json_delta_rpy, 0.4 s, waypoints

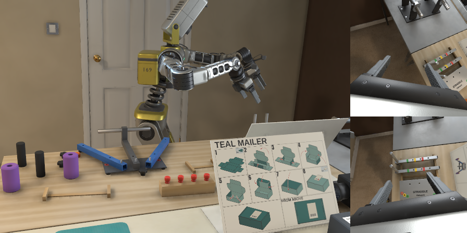R 447 -249 256, 52 30 -80, 50 -87 0, 92. L 551 58 254, 58 -15 -80, -26 -97 0, 92. Base. Camera 185 -2020 670, -5 96 -28, 100 6 4

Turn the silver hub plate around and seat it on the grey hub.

{"right": {"position": {"x": 0.0, "y": -0.6, "z": -0.2}}, "left": {"position": {"x": -0.2, "y": -0.8, "z": -0.2}}, "base": {"forward": 0.2, "left": 0.0, "turn_left": -12.8}}
